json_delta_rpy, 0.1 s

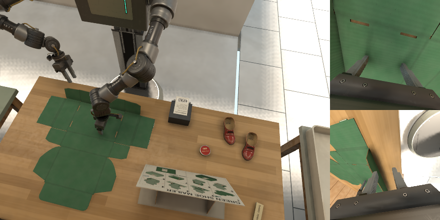R 347 -225 97, 34 35 -87, -94 6 -34, 40. L 562 15 16, -1 -13 -99, 100 -6 0, 90. Base. Camera 1002 375 1144, -47 -3 -88, -16 99 5

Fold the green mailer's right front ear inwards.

{"right": {"position": {"x": 6.7, "y": -0.5, "z": -13.2}, "grip": 0.39}}
